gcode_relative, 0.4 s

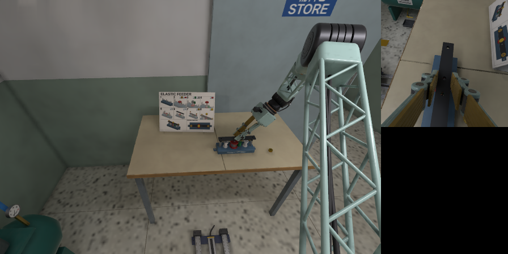R 874 -154 928, 0 61 -79, 100 0 0, 31. Camera 65 205 1670, 78 -5 -63, -6 -100 0

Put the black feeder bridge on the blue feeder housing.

G91 G1 X-0.4 Y0.0 Z-9.2 A0.0 B0.0 C0.0 S0.0
